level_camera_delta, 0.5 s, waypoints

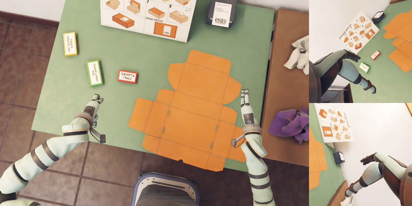R 359 1170 218, 29 70 65, -32 -57 76, 81, tips 13 -10 103, 18 89 104, 3 90 105. L -212 1104 169, 0 100 0, -19 0 -98, 81, tips 13 10 103, 18 -89 104, 3 -90 105. Base. Camera 2160, 0 98 18, 100 0 0

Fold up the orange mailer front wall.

R528580454473527551500t500500500i500500500m500500500 L500500500 B500500500
